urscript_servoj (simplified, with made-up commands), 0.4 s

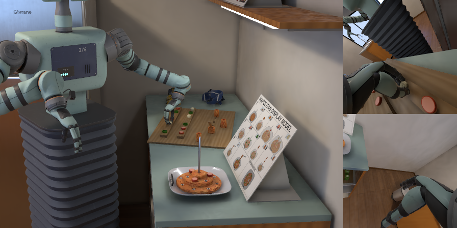R joints 38 56 -33 132 78 -115 100, 419 -203 250, 0 0 -100, 100 0 0, 81, tips 13 -10 103, 18 89 104, 3 90 105. L joints -49 42 35 83 132 -110 -94, -20 548 36, 0 0 -100, -27 96 0, 17, tips 13 -23 105, 18 -53 106, 4 -52 106. Torso joints 339. Base. Camera 1537 -735 752, -73 61 -32, 64 77 0
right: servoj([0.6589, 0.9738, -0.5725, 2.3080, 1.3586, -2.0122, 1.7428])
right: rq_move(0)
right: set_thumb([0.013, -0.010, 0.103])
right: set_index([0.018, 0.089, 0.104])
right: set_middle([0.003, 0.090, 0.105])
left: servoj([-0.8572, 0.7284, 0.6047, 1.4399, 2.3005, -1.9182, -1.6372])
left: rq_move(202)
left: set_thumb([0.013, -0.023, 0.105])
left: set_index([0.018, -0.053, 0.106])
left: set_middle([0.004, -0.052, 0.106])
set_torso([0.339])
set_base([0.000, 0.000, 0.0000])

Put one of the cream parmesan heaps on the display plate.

left: servoj([-0.8633, 0.7310, 0.6065, 1.4463, 2.3087, -1.9188, -1.6331])
left: rq_move(253)
left: set_thumb([0.013, -0.030, 0.104])
left: set_index([0.018, -0.048, 0.105])
left: set_middle([0.004, -0.051, 0.105])
set_base([0.000, 0.000, -0.0005])
